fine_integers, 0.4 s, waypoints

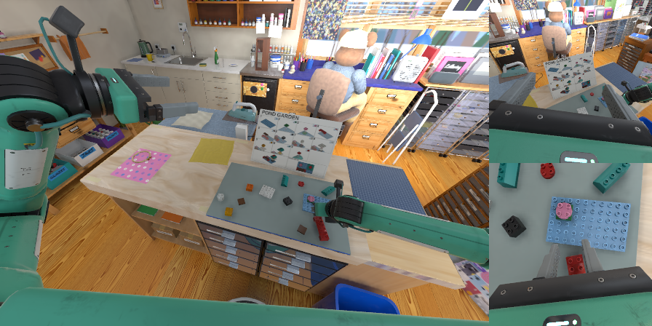R 513 -290 67, 51 1 -86, 3 -100 0, 37. L 483 169 552, 72 -65 -26, -69 -70 -17, 110. Base. Camera 136 4 696, 71 4 -70, 6 -100 0
51332,-28993,6657,-30270,-406,-8245,3659,48330,16930,55220,20261,-9870,16680,11000,0,0,0

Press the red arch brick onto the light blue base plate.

45491,-29487,5303,-30375,-651,-7683,4759,48429,16950,55183,20278,-9868,16676,11000,0,-2,-4
